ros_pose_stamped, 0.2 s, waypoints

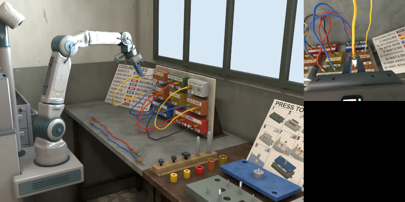R 611 125 293, 47 -2 -88, 2 100 -1, 13. Base. Camera -266 -1459 611, 50 83 -25, 86 -51 0
pose: {position: {x: 0.6110, y: 0.1251, z: 0.2932}, orientation: {x: 0.010, y: 0.970, z: -0.005, w: 0.243}}
gripper: {position: 0.0130}
base: {forward: 0.0000, left: 0.0000, turn_left: 0.000}

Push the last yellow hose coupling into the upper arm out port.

pose: {position: {x: 0.6433, y: 0.1242, z: 0.2759}, orientation: {x: 0.000, y: 0.970, z: 0.000, w: 0.245}}
gripper: {position: 0.0000}
base: {forward: 0.0002, left: 0.0000, turn_left: 0.000}
